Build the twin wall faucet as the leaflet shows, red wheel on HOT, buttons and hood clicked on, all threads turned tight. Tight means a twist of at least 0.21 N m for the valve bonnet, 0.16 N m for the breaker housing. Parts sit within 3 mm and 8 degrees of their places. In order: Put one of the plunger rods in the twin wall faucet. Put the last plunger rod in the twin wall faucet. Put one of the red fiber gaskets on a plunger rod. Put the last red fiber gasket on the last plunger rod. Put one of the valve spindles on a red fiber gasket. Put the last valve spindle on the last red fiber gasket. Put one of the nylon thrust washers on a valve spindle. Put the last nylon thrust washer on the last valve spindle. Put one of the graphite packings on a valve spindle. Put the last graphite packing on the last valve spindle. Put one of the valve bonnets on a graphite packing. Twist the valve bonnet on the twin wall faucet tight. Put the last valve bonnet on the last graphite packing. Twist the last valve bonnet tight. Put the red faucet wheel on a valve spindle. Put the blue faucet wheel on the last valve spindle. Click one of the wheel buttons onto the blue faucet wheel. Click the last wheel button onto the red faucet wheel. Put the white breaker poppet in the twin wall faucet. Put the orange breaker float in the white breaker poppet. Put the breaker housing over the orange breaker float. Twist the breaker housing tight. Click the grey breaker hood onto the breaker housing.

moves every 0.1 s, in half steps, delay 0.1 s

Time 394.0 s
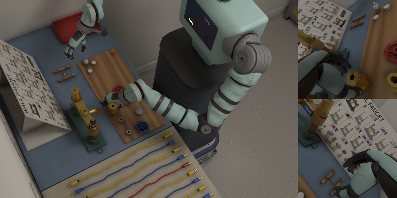C559 R457828494500600499424499435045t512510604i521568605m505568605e485756578 L497851446499600501599501483044t513489605i520433605m505433605e587818413

hold
hold
hold
Lt500495500i500505500m500505500
hold
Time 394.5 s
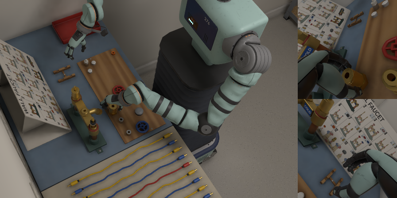C559 R456828494500600499424499435045t512510604i521568605m505568605e485756578 L497854446499600500599501483044t513489605i520433605m505433605e587818413

Lt500495500i500505500m500505500
Lt500495500i500505500m500505500
Lt500495500i500505500m500505500
Lt500495500i500505500m500505500
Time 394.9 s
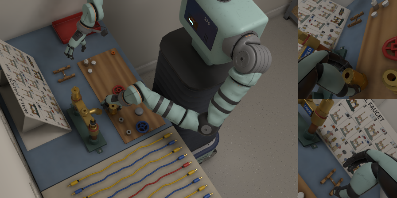C559 R456828494500600499424499435045t512510604i521568605m505568605e485756578 L497854446499600500599501483032t513484605i520439605m505439605e587818413

Lt500495499i500505500m500505500
Lt500498499i500501500m500500501
Lt500493498i500503499m500502499
L504498499t501487497i499505499m500505498
Lt501483496i499507498m500507497
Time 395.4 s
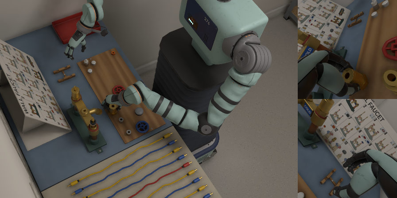C559 R456828494500600499424500435045t512510604i521568605m505568605e485756578 L497854446499600500599501483027t513481604i520442605m505442606e587818413

hold
L502492500i499508498
L502484500
L500472498
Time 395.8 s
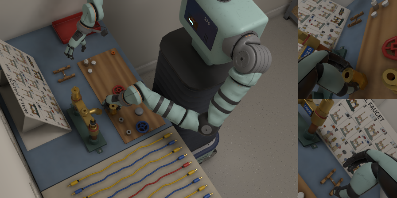C559 R456828494500600499424500435045t512510604i521568605m505568605e485756578 L497854446499600500599501483025t513480604i520442605m506442605e588818413

L501458494500498500500
L498438489500496500500
L495420483500494500500
L491410478500494500500
